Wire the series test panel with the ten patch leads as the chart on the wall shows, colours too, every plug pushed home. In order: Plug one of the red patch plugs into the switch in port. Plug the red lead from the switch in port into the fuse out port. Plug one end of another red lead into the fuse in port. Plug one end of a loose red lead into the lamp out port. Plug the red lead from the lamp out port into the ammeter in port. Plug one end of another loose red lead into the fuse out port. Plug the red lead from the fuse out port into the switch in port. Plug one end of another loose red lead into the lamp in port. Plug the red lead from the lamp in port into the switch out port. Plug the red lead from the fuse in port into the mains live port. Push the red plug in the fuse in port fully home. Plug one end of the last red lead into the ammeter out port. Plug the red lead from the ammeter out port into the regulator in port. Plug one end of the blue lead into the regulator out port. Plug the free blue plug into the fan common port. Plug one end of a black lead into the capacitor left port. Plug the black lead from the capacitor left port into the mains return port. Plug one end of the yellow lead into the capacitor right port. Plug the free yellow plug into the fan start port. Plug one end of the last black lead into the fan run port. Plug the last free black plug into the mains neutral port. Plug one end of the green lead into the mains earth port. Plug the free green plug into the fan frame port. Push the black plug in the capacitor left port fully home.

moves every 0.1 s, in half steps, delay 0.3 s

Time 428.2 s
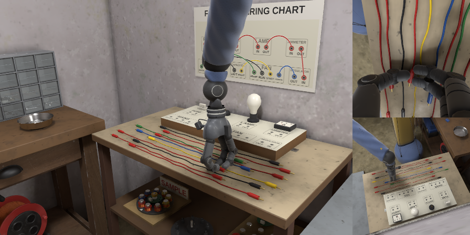C519 R533627476503599487569507572004t500486658i515513659m485513660e533474402

R495480497t500506496i500495498m500494497
R497468500
R499454511502500512500t500508496i500494498m500493497
R503442526506502526500e503480487
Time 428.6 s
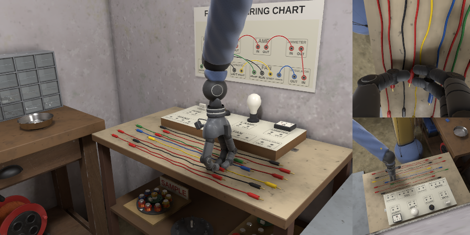C519 R532625476503599487569508572004t500486658i515513659m485513660e533473401

R511442541511502541500t500509495i500494497m500492496e502490499
R512450552516502550500e499506511
R513458562522502554500t500510494i500492496m500490495e495522519
R513464565528504555500e493534529
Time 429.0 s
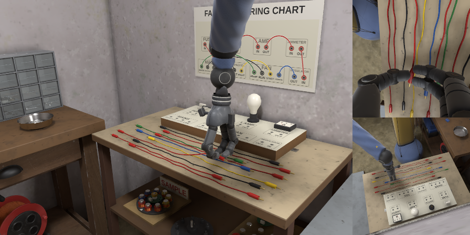C519 R533614481485598491567517572003t500487659i515512660m485513661e534469398

R511468566532506554500
R510470568535510551500t500511493i500491496m500489494
R505476571540514547500
R506480576546518545500t500512492i500491495m500488494
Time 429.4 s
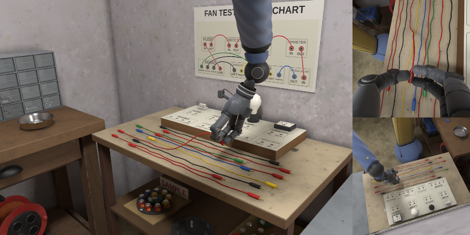C519 R535607494451587507560528575003t500487659i515512659m485512661e533472401

R503482576549522540500
R501484572547526531500t500514492i500490495e481596471
R499488564542530525500t500514491i500490494m500487493e482592447
R498488559540530519500e477594441
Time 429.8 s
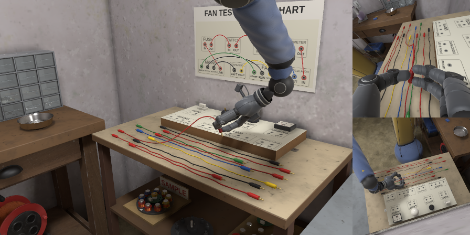C519 R536601514426555539559525577003t500487659i515512660m485512661e529490407

R497490555536532514500t500515490i500489493m500486492e472598442
R497492549530532511500e466598447
R497494547528532508500e460598453
R494496549526534507500t500516489i500488493m500485492e457598455
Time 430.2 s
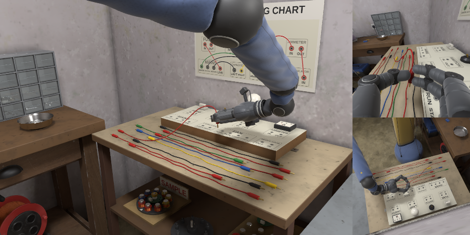C519 R536599529430529565571514569002t500487659i515512660m485512661e525508395

R494496549524536506500e452594459
R494496549521538503500e445594463
R494496552520542502500t500517488i500487492m500484491e440594466
R492496556517546501500
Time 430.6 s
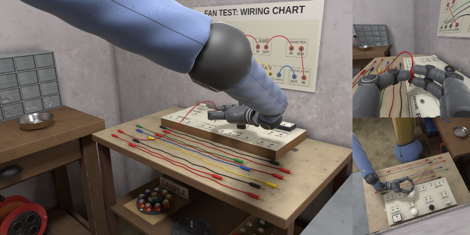C519 R536597541446513583584507554002t500487659i515512660m485512661e518526385

R493496566514554501500
R492498575511564501500
R494498573506568500500
R497498571501568502500e415588532
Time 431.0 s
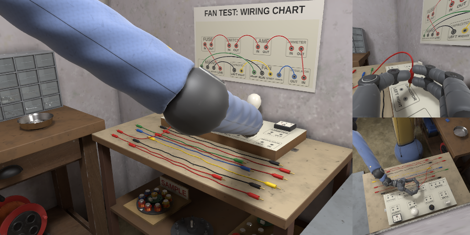C519 R536597552471503596596503529002t500487659i515512660m485512661e509539380

R498504569497568500500
R498510567493566501500
R498516554490558501500
R499520540490548501500e429544586
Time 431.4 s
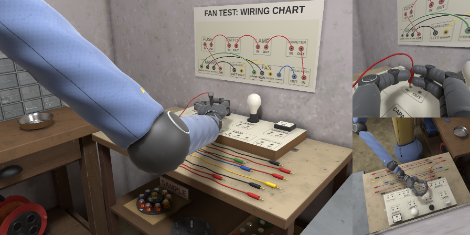C519 R537597571523501597597502477002t500487659i515512660m485512661e488563385

R498524525491532502500
R496522514496520501500
R498516504498512501500
R496508501
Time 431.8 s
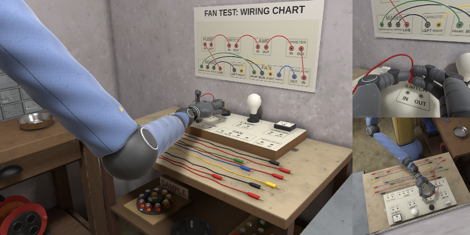C519 R538601579552507585585500448002t500487659i515512660m485512661e475572398

R497504500
hold
hold
hold
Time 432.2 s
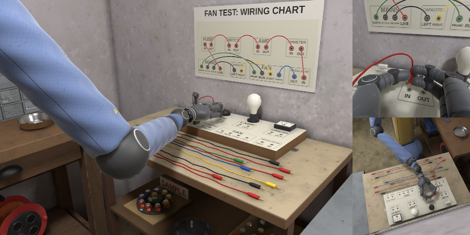C519 R538605581558509581582500442002t500487659i515512660m485512661e470574404

hold
R496500501496500495500
R494504502494500490500
R495508504495500491500
R497508503
